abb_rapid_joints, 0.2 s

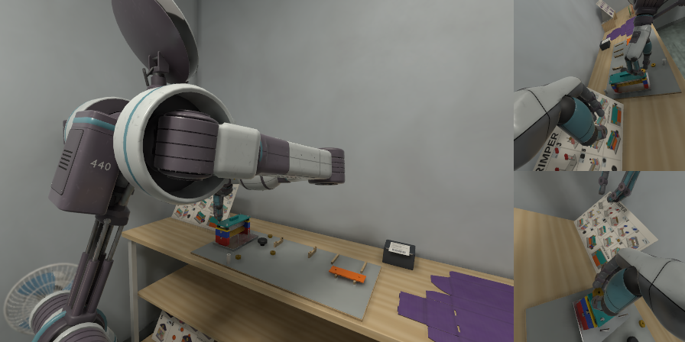R joints 101 11 -101 109 -132 57 -123, 526 278 156, 0 1 -100, 58 81 1, 16, tips 21 39 153, 34 75 155, 9 75 154. L joints 91 91 -75 98 118 -62 -50, 575 564 285, 0 0 -100, -64 77 0, 20, tips 21 -38 153, 30 -79 155, 6 -78 154. Torso joints 512. Camera -242 -659 550, 73 67 -14, 68 -73 4
T_ROB_R: MoveAbsJ [101.1,10.5,-101.0,109.1,-132.1,56.9,-122.6], vmax, fine, tool0;
T_ROB_R: g_MoveTo 15.9;
T_ROB_R: Set_thumb [21.1,38.8,153.1];
T_ROB_R: Set_index [33.6,74.8,154.8];
T_ROB_R: Set_middle [8.9,75.5,154.0];
T_ROB_L: MoveAbsJ [91.0,90.8,-74.5,98.4,117.6,-62.0,-50.3], vmax, fine, tool0;
T_ROB_L: g_MoveTo 20.3;
T_ROB_L: Set_thumb [21.4,-37.9,152.8];
T_ROB_L: Set_index [30.1,-78.9,154.9];
T_ROB_L: Set_middle [5.9,-78.4,154.3];
Set_torso [511.9];

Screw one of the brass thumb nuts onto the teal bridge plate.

T_ROB_R: g_MoveTo 0.9;
T_ROB_R: Set_thumb [24.0,49.8,150.1];
T_ROB_R: Set_index [32.5,68.8,152.8];
T_ROB_R: Set_middle [8.8,70.4,152.1];
T_ROB_L: g_MoveTo 20.7;
T_ROB_L: Set_thumb [21.5,-38.2,152.8];
T_ROB_L: Set_middle [5.9,-78.5,154.2];
